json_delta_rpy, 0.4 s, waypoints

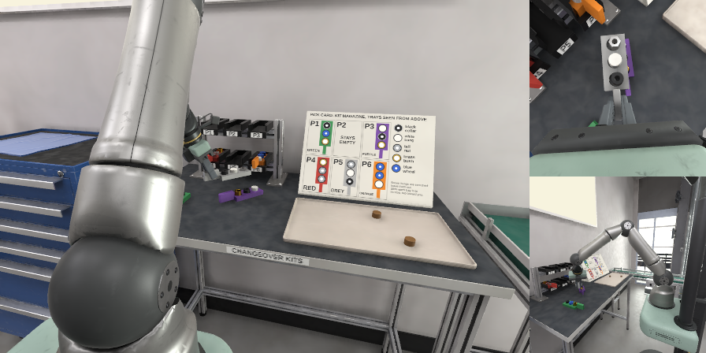R 599 152 94, 31 -28 -91, -67 -74 0, 11. Base. Camera -149 -199 385, 91 22 -35, 24 -97 1

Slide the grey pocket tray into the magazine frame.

{"arm": {"position": {"x": -0.1, "y": -3.6, "z": 3.4}, "rotation": {"roll": -0.1, "pitch": 0.0, "yaw": 17.6}, "grip": 0.00}, "base": {"forward": 0.0, "left": 0.1, "turn_left": 0.0}}
